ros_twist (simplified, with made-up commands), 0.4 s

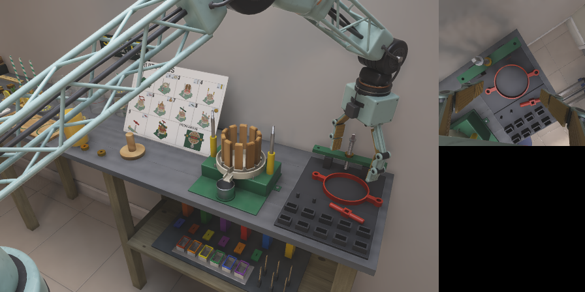R 861 -530 111, -1 2 -100, -65 -76 0, 157. Camera -55 -586 737, 72 41 -56, 48 -88 -2

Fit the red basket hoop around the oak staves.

twist: {linear: {x: 0.001, y: -0.001, z: -0.107}, angular: {x: 0.00, y: 0.00, z: 0.00}}
gripper: {position: 0.157}
